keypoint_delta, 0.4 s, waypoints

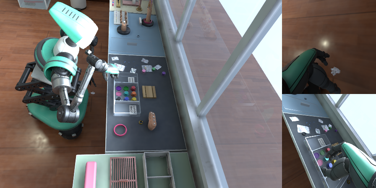R -59 896 813, 0 100 0, 79 0 61, 30, tips 16 24 124, 23 69 125, 6 70 125, -10 40 66, -21 39 60. L -288 1696 1419, 37 89 -26, 64 -45 -63, 86, tips 15 12 123, 22 -101 126, 4 -76 125, -16 -134 108, -27 -88 110. Base. Camera 1827, 11 78 62, 99 -14 0

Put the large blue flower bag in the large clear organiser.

R500500500496500497504500503t500499500i500501500m500500500r500500500l501500500 L500500500503498497497502503t500500500i500494498m500500500r500499499l500496499 B500500500
